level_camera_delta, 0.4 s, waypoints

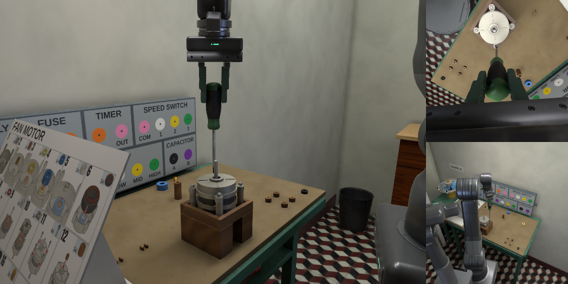R 1 60 640, -1 100 6, -100 -1 -7, 32. Base. Camera 381, 0 24 97, 100 1 0

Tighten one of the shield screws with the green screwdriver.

R500500500500393500491 B500500500
